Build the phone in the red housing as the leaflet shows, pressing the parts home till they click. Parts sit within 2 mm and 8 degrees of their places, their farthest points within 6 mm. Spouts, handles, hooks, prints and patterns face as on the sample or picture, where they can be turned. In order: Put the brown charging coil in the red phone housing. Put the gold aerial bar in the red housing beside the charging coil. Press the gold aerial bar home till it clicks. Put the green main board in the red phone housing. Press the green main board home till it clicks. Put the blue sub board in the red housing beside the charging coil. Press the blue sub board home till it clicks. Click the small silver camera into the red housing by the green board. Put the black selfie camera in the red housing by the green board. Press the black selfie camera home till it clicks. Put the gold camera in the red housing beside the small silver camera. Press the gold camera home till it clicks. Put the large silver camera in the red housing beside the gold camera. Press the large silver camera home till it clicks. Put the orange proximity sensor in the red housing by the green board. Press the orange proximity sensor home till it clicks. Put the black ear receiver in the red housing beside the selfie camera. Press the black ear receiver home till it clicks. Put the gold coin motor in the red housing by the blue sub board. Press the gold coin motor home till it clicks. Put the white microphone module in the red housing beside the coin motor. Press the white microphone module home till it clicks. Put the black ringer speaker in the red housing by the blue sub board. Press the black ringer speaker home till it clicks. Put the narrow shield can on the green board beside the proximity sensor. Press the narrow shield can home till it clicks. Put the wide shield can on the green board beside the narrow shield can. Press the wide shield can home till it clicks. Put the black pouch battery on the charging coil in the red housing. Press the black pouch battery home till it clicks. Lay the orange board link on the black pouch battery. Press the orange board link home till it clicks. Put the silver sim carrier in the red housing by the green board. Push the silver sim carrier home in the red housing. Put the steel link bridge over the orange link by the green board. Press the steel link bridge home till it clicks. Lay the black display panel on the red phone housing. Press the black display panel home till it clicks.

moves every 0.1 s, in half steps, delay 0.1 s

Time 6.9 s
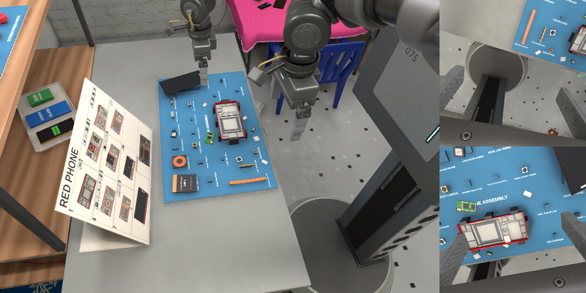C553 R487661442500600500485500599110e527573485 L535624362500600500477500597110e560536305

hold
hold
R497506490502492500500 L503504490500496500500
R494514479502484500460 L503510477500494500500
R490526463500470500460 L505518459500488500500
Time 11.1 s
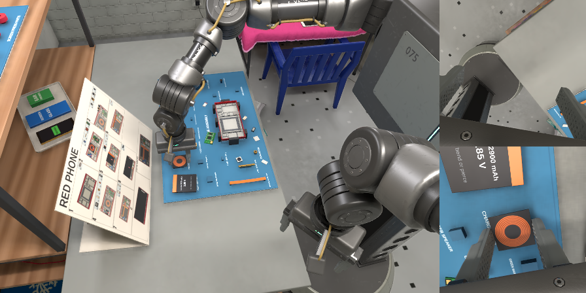C553 R469705388500600500401500485046e505603427 L545651301500600500424500565110e566554250

R502478502500502500500
R511466509500512500500
R525464521500526500500
R540470536500544500500
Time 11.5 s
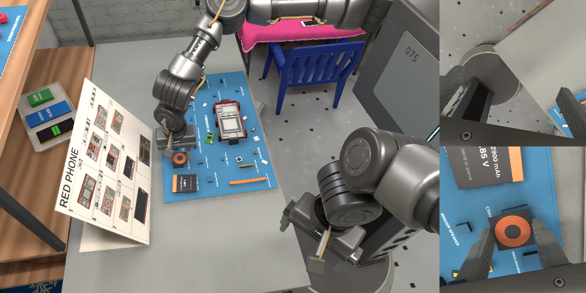C553 R471700389500600500400500492046e505599431 L545651301500600500424500565110e566554250

R554480548500558500500
R567490561500572500500
R574492568500582500500
R583496573500590498500
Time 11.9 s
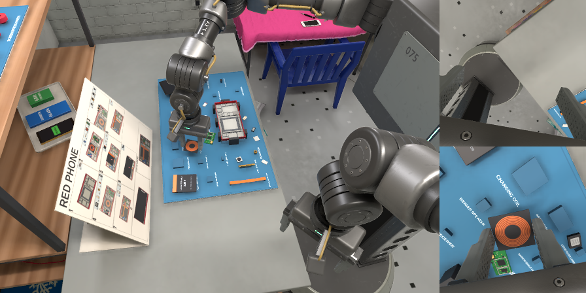C553 R481697398499600500405499530046e506598443 L545651301500600500424500565110e566554250

R585498575500594498500e527508598 Le500500500
R585502575500594498500e529508593
R578504570500588500500
R572508564500580500500
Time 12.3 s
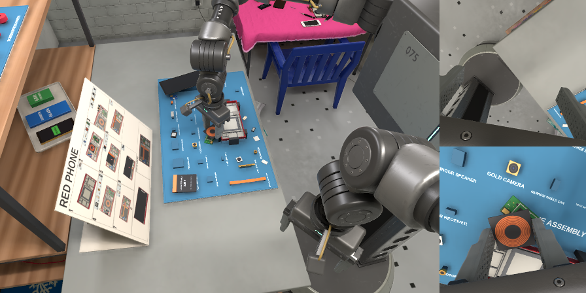C553 R499697414499600500445500583045e512600467 L545650301500600500424500565110e566553250

R565512557500572498500
R549508543500556498500
R536504530502540498500
R520502516502522500500
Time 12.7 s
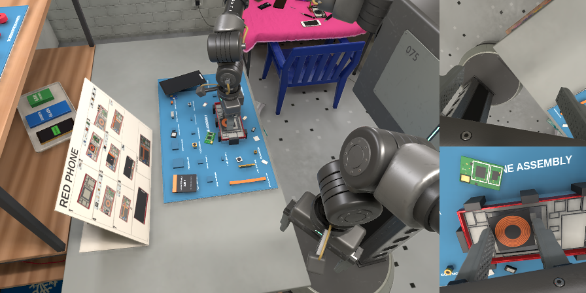C553 R509698423500600500482500598046e517603477 L545650301500600500424500565110e566553250

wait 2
R500500500
hold
R500502500
R500508500
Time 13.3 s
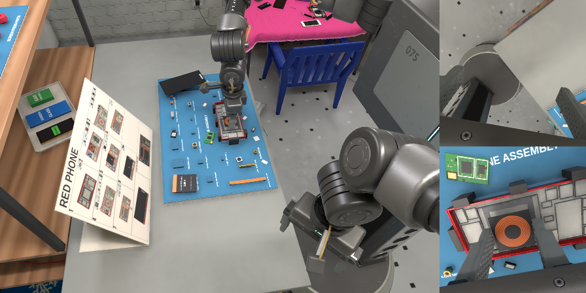C553 R510699424500600501485499599046e518603478 L545651301500600500424500565110e566553250

R500514500
R498516500
R498512500
hold
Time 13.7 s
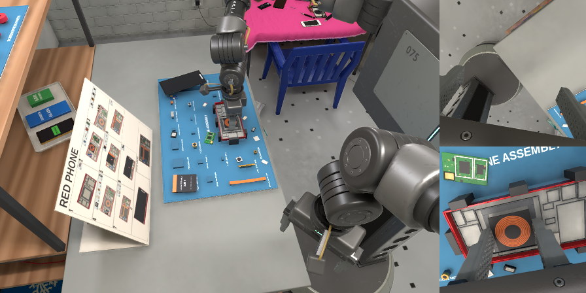C553 R510701424500600501485499599046e518605477 L545651301500600500424500565110e566553250

R500502500498500500504
hold
hold
hold
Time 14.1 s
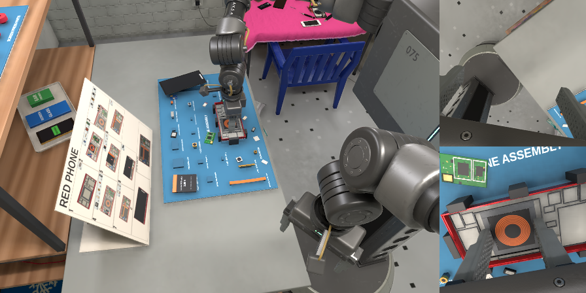C553 R510702424500600500485500599049e518605478 L545651301500600500424500565110e566553250

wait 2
R502488500
R502478498500502500500
R504474485500514500500
R509480471502532500511e483484474
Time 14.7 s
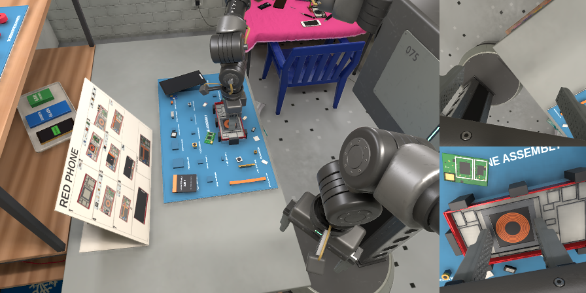C553 R510699424500600500486500599050e518603478 L545651301500600500424500565110e566553250

R514486450500556500500e475490457
R519488435500576498500
R523490421500590498500e463492422
R526494412500600500500e461488406
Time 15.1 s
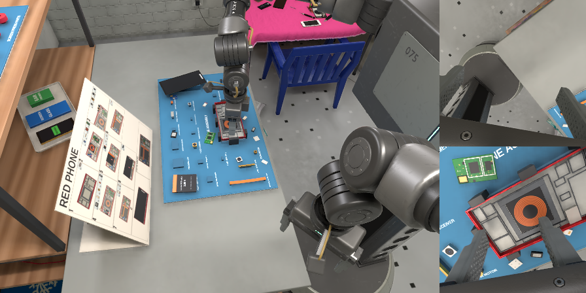C553 R513696414500600500526500597061e512602467 L545651301500600500424500565110e566554250

R528500410502606500500e464492399 Le498498500
R528502410500608500500e471506405
R527510416500600500500e478520414
R523512423500590500500e484524417
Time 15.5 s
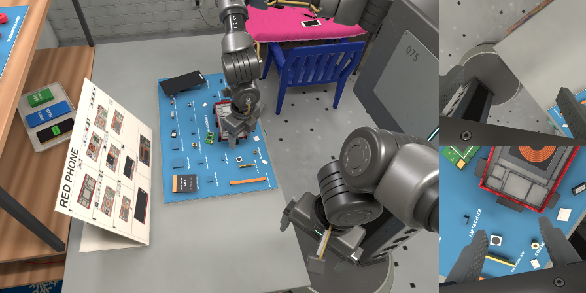C553 R518696397500600500582500558061e507602448 L545651301500600500424500565110e566554250

R517520442500570500500e490518431
R515524456500554500500e492500445
R507518477498530500500e496492468
Re499492490
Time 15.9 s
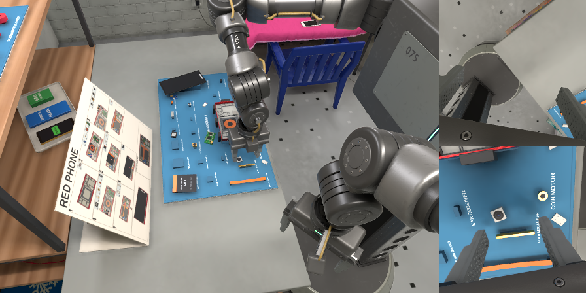C553 R522700386500600500599500517061e505604437 L545651301500600500424500565110e566553250

hold
R500500502500500500500
hold
hold
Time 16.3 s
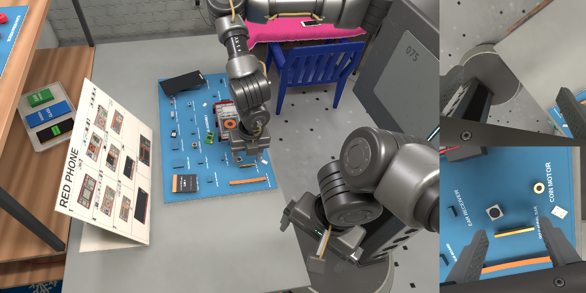C553 R522701386500600500599500515061e505604437 L545650301500600500424500565110e566553250

R500504498
R500512500
R500516500
R500516500
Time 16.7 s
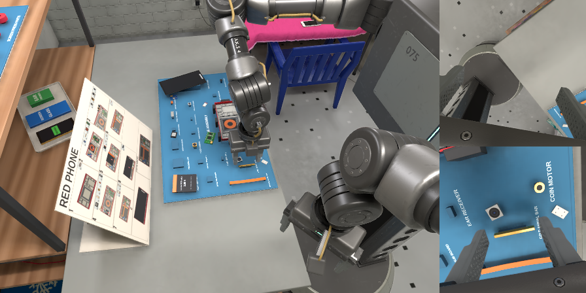C553 R522702386500600500599500515061e505605436 L545651301500600500424500565110e566553250

hold
hold
hold
R500500502500500500485
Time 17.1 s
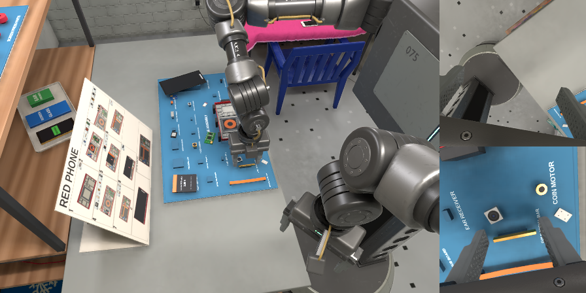C553 R522704385500600500599500515061e505606436 L545651301500600500424500565110e566553250

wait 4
R502500500500500500493
hold
hold
hold
R500490500
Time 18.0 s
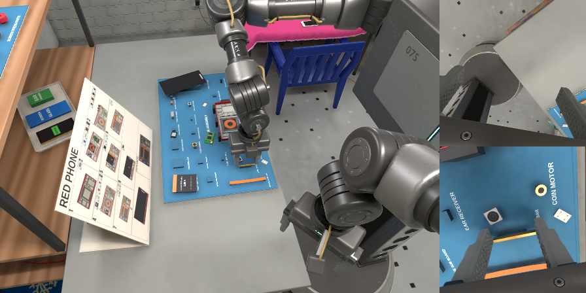C553 R522704386500600500599500515051e505606436 L545651301500600500424500565110e566553250

R500480502500496500500
R497468512500484500500
R495464529500468500500
R492468549500444500500
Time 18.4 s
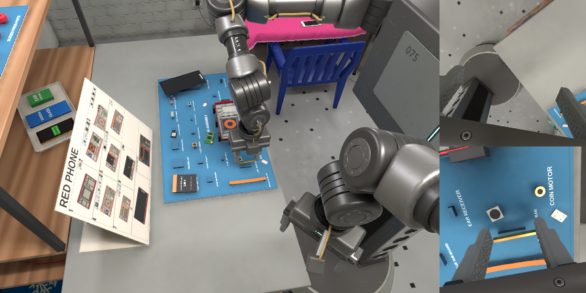C553 R521698388500600500597500525051e505602439 L545651301500600500424500565110e566553250

R491480565500426500500
R489490580500410500500
R486494590500400500500e523480592
R487498594500394500500
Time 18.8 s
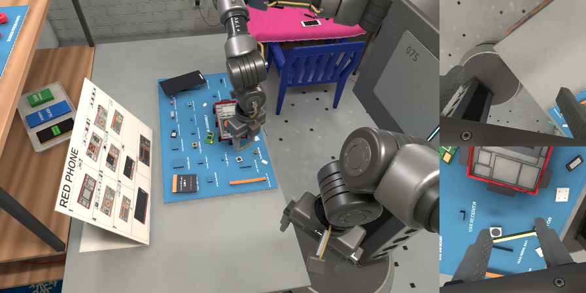C553 R519696402500600500569500573051e508598455 L545651301500600500424500565110e566553250

R486502592500394500500
R490508586502402500500
R489508576502412500500
R491506561500428500500
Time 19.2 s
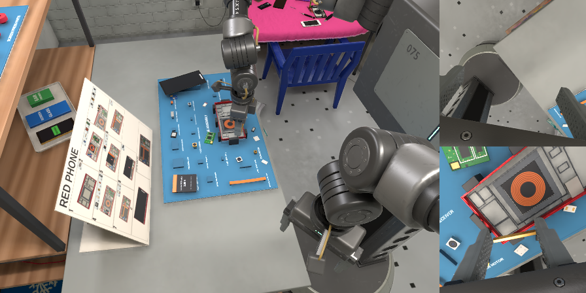C553 R517697419500600500509500600051e514597472 L545651301500600500424500565110e566553250

R493504543500448500500
R497502525500470502500
hold
hold
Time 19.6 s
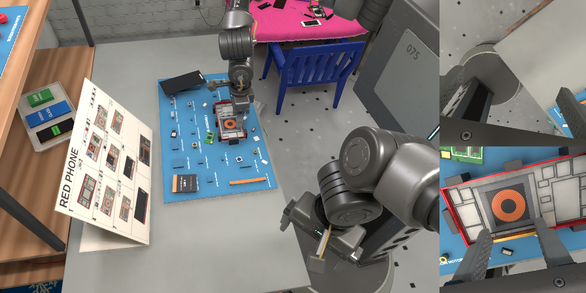C553 R516697425500600500485500599051e518598478 L545650301500600500424500565110e566553250

hold
R502506500
R502512500
R502516500
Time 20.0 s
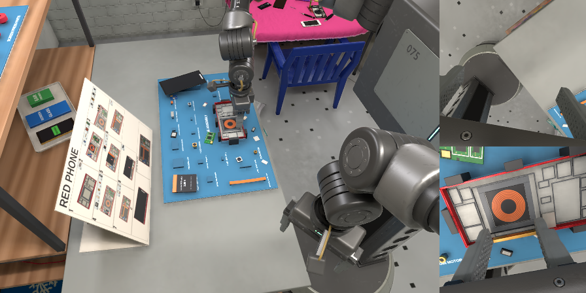C553 R516698425500600500485500599051e518598477 L545651301500600500424500565110e566553250

R502516500
R502510500
R502504500500500500510
R500500500500500500504
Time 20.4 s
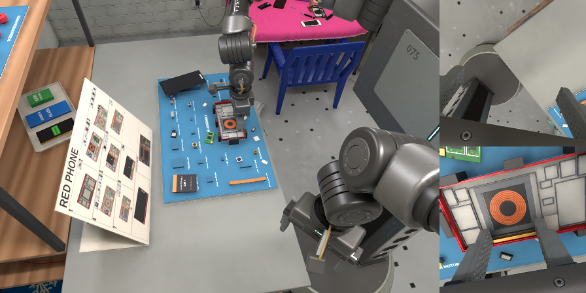C553 R516700425500600500485500599051e517600477 L545651301500600500424500565110e566553250

R500498500
R500494500
R500492500
R500492500
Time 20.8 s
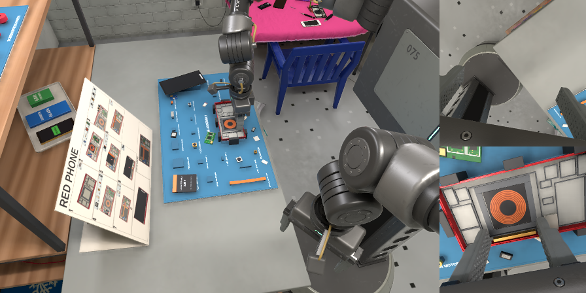C553 R516700425500600500485500599055e517599477 L545651301500600500424500565110e566553250

hold
hold
hold
R500500500500500498465
hold
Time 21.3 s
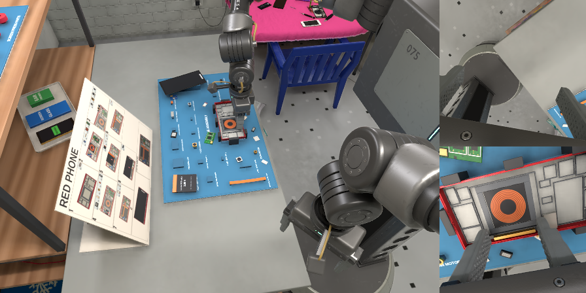C553 R516699425500600500485500599055e518599477 L545651301500600500424500565110e566553250

R502500500500500500500
hold
hold
R500500500
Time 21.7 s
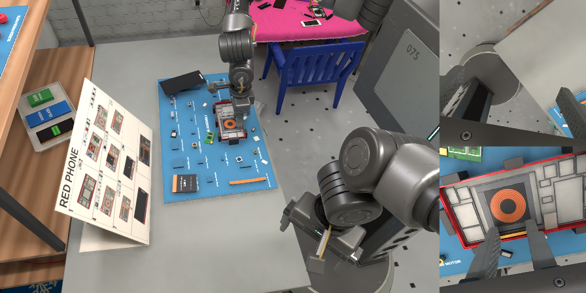C553 R516699425500600500485500599023e518599477 L545651301500600500424500565110e566553250

R500502500
R500506500
R500508500
R500510500
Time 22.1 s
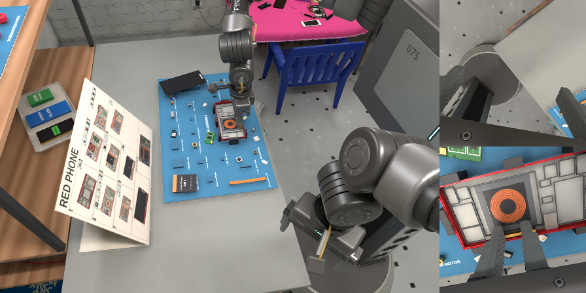C553 R516700425500600500485500599020e517600477 L545651301500600500424500565110e566553250

R500510500
R500512500
hold
hold
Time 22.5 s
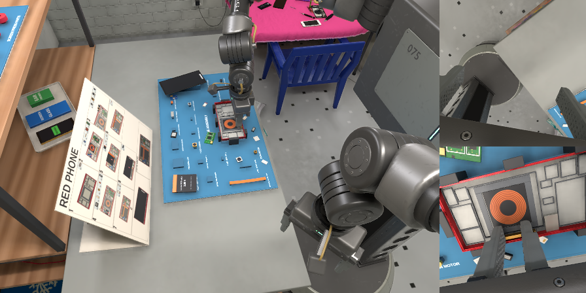C553 R516700425500600500485500599020e517600477 L545650301500600500424500565110e566553250

hold
R500518500
R500522500
hold
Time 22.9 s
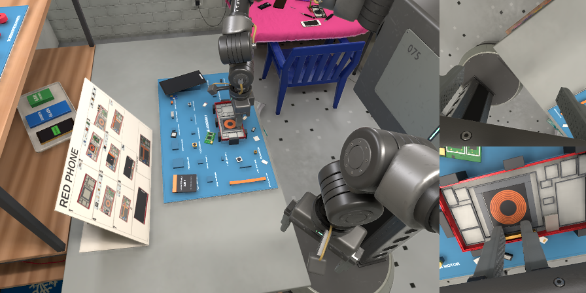C553 R516700425500600501485500599020e517600477 L545650301500600500424500565110e566553250

hold
hold
R500502500
R498484498498496500500
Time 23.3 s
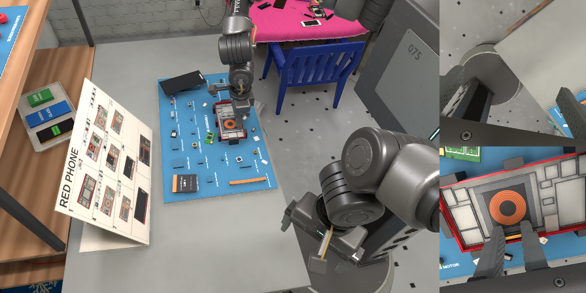C553 R516701425500600501485499599020e517600477 L545651301500600500424500565110e566553250

R483470488498476500500
R465460474498452500515
R445470456500420500500e474466453
R427482446500398500500
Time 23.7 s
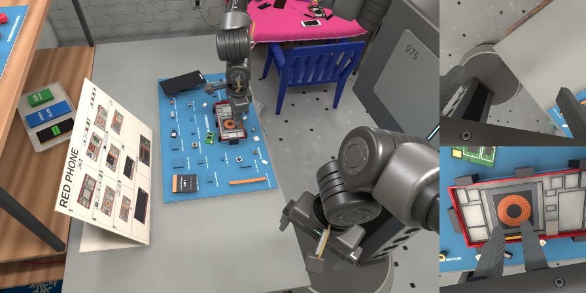C553 R512695422500600500465501594032e515596473 L545650301500600500424500565110e566553250

R417498441500386500500
R419506441500388500500
R432516449500404502500
R450522464498426502500
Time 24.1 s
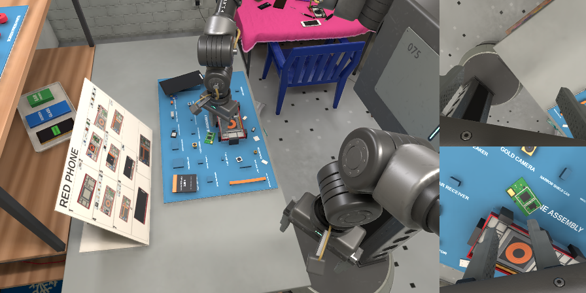C553 R497695411501600500411501546035e509594459 L545651301500600500424500565110e565553250

R471518479498456500500
hold
R498502498
R500500502500500502500
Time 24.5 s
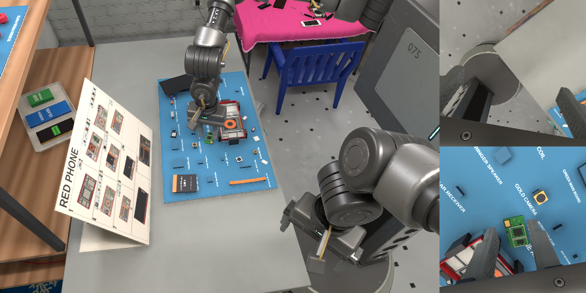C553 R491698407501600500402501521035e508595455 L545650301500600500424500565110e565553250

R500500500
hold
R500502500
R500506500
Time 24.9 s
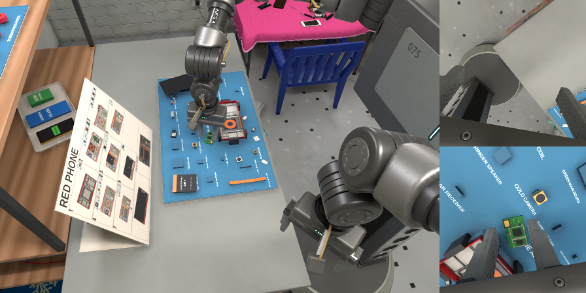C553 R491698407500600500402500521035e508595455 L545650301500600500424500565110e565553250

R500510502
R500512500
R502512500
R502512500
